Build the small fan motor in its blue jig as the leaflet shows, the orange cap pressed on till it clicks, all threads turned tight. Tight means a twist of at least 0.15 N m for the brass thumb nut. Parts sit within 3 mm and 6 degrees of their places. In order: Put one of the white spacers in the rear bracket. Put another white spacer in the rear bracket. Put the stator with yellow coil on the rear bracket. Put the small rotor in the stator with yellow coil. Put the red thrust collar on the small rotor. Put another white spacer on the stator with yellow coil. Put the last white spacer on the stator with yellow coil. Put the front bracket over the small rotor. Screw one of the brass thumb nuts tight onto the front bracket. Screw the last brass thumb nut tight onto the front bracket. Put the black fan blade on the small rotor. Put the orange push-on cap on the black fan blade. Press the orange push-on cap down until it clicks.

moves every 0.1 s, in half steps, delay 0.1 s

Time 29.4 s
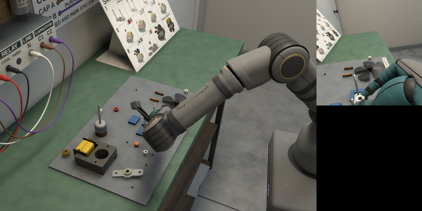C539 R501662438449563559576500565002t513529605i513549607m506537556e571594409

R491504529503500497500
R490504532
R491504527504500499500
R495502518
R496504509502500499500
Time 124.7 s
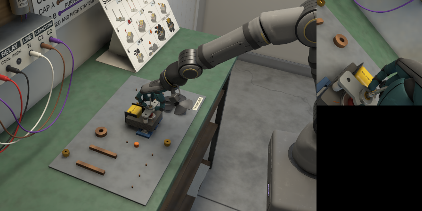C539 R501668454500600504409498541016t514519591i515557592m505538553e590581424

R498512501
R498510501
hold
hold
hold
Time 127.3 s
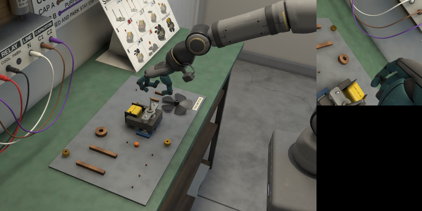C539 R505650448499600503402499520024t513514590i513565591m505536562e602576423

R525542460498456499500
R525554460498456499500
R525572462498458499500
R522588467498460499500
R519588472498466499500e477520554
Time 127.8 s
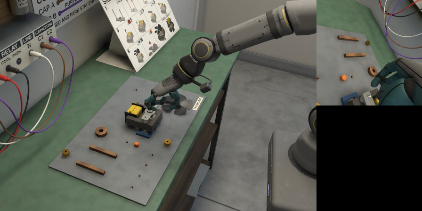C539 R510658439499600501401500489024t513514590i513565591m505536562e603576425

R515576477498474499500
R510554485498482501500
R508536490500488500500
R503520495
hold
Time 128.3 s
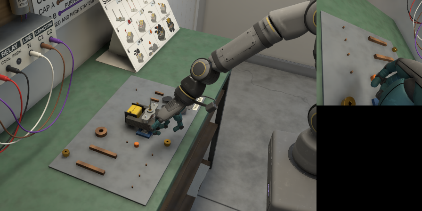C539 R514676433500600500406500467024t513514590i513565591m505536562e598581435

hold
hold
R501512502t500502500i500498500
R501526502i500497500
R501538502i500499500
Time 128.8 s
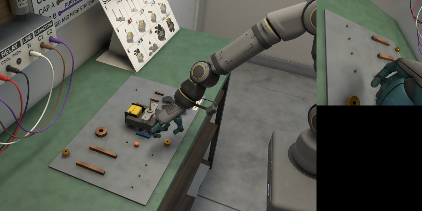C539 R514678433500600500406500466023t513515590i513564591m505536562e598581436

R501538502t500502500i500497500
R501532502t501500500i500501500
R500522500
R500512500t500499500i500501500
hold
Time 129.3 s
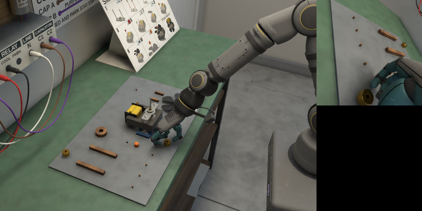C539 R514685433500600500406500466022t514516590i514563591m505536562e595585441

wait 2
Rt501505500i501495500
hold
Ri501495500
Ri500495500
Rt500502500i500495500
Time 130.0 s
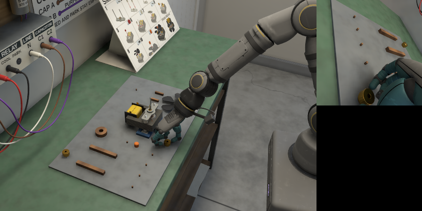C539 R514685433500600500406500466015t514520590i515558591m505536562e595585442

Ri500495500
Rt500503500i500495500
Rt500503500i500495500
Ri500500501
Rt500501499i500498499
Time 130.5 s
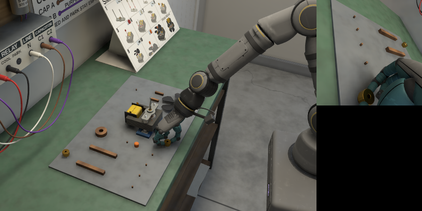C539 R514685433500600500406500466009t514523591i515552592m505536562e595585442

Rt501503498i501496497m500500498
Rt500505497i501494496m500500497
Rt500505498
Rt500505499i501493498m500500497
R500494500m500500497
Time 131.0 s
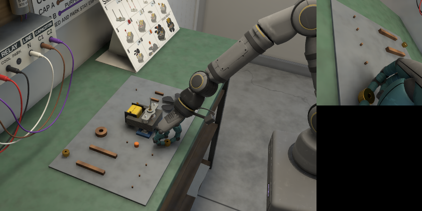C539 R514685433500600500406500466008t514524590i515552591m505536559e595585442

R499482502
R497466505t500505498m500500497
R495446512500498500500
R493424520
R489402530m500501498
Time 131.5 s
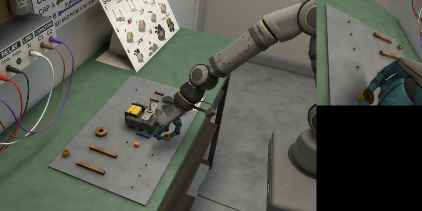C539 R514679434500600500406500466008t514524591i515552592m505536555e596583438

R484390542500496500500
R479390553
R473402569500494500500
R468416583500494500500
R466450588499494498500
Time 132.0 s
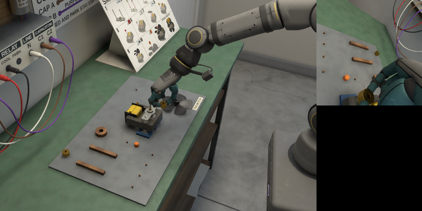C539 R509655445500600500407500463008t514524591i515552592m505537553e601579432

R468496583500494500500
R475538563
R484562540
R493560519500498500500
R496546507
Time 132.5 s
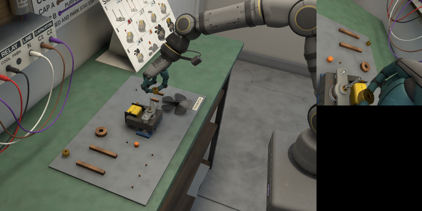C539 R504658460500600500409500460008t514524591i515552592m505537553e595585442

R499528502
hold
hold
hold
R500506500
R500514500
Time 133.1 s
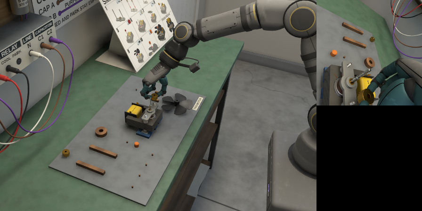C539 R504663460500600500409500459008t514524591i515552592m505537553e593587445

R500518500
R500516500
R500512500
R500510500
R500508500
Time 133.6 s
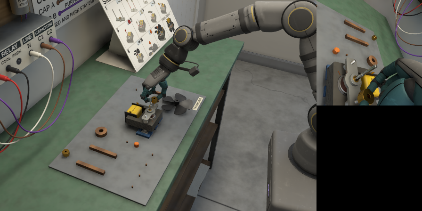C539 R504666460500600500409500459008t514524591i515552592m505537553e592588446

R500508500
R500508500
R498508501
hold
R498502501
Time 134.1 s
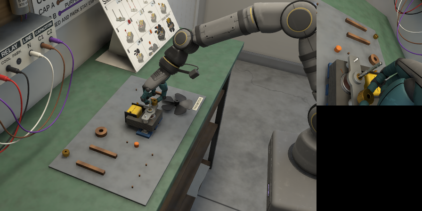C539 R504669460500600500409500459008t514524591i515551592m505537553e592589447

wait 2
Rt500503499i500498499m500500501
Rt500498500i500504500m500500502
Rt499497500i501505500
Rt496498500i505503500m500500502
Rt491500500i508500500m500500502
Rt489502500i510497500m500500502
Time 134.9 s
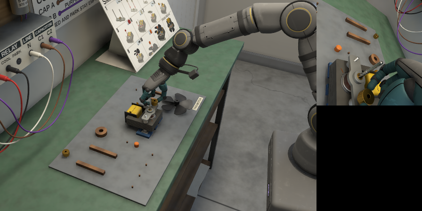C539 R504669460500600500409500459013t512521591i518556592m505537556e592589447

Rt492503500i506496500m500500502
Rt498505499i502494499
Rt503507499i497492498
Rt505509499i495491498m500500501
Rt506506499i496494498
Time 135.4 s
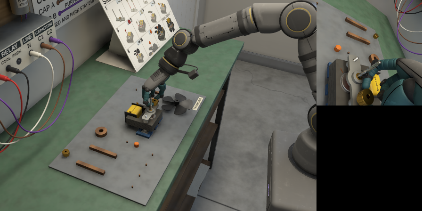C539 R503669460500600500409500459004t505527590i524548591m505537558e592589447

Rt505504499
Rt506504498i496496497
Rt507504498
Rt508504498i495496497
Rt508504498
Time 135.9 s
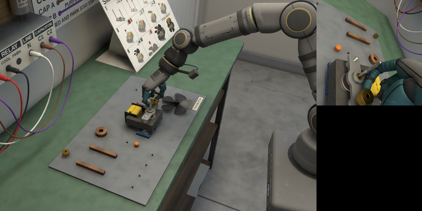C539 R504669460500600500409500459005t507526591i521549592m505537559e592589447

Rt508505498i496496498
Rt508505497m500500501
hold
Rt504499499i498501500
Rt503498499i498504500
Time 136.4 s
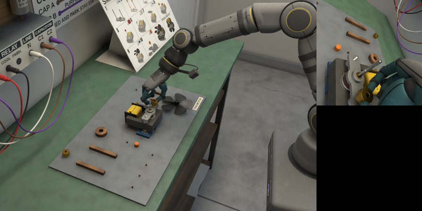C539 R504669461500600500409500459007t513524591i516551592m505537559e592589447

Rt502497500i499505500
Rt498498500i502503500
Rt493500500i507501500
Rt489502500i510497500
Rt490503500i509496500
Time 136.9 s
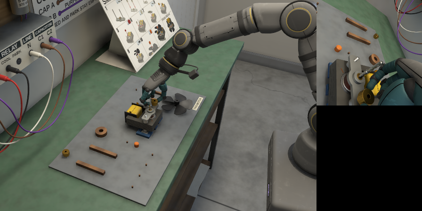C539 R504669460500600500409500459012t511522591i519556592m505537559e592589447

Rt495504499i504495499
Rt501506499i499493498
Rt505508498i496492497
Rt506506499i496493498
hold
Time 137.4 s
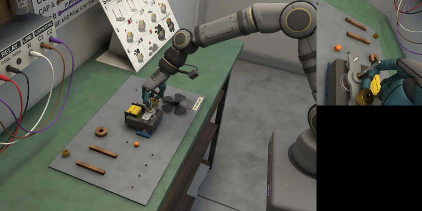C539 R504669460500600500409500459003t505527590i524548591m505537559e592589447

Rt505504499i496496498
Rt506504498
Rt507504498i495496497
Rt508504498i495496497
Rt508505498
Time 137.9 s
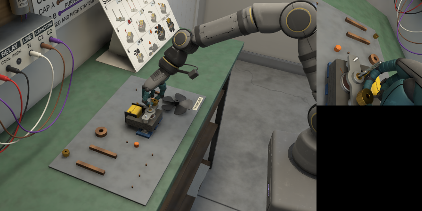C539 R504669460500600500409500459005t507526591i521549592m505537559e592589447

Rt508505497i496495497
Rt507505497
Rt504499499i498500500
Rt503498499i500503500
Rt502497500i499505500
